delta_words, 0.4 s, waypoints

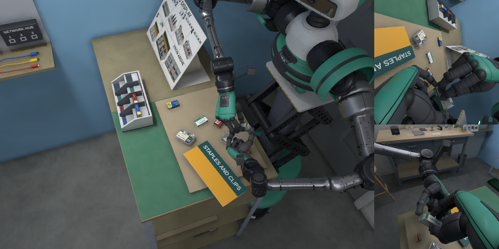R 213 882 610, 52 84 -14, -35 6 -94, 9, tips 15 34 124, 24 57 126, 6 58 125, -10 42 56, -22 42 51. L 220 898 596, 34 -7 94, 74 -60 -31, 37, tips 15 -11 124, 15 -81 126, 7 -45 63, -11 -43 56, -22 -41 51. Base. Camera 1926, 2 82 57, 100 -3 0

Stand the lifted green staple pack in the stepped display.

R right 0 close 9t502512496i499492497m500494497r499501499l500500500 L right 0 open 20t500513500i500486500m500501509r500502508l501502508 B500500500
